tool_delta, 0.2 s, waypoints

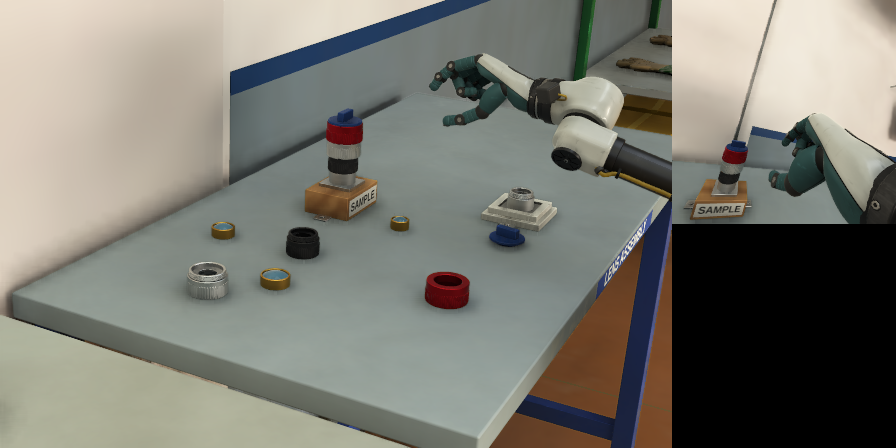R 180 398 1541, -79 55 26, -34 -75 56, 27, tips 15 18 124, 15 76 125, 6 44 74, -10 40 66, -22 39 60. Base. Camera 575, 2 36 93, 100 -4 0

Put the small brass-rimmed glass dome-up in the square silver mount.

R493471537523511526499t500500500i500500500m500500500r500500500l500500500
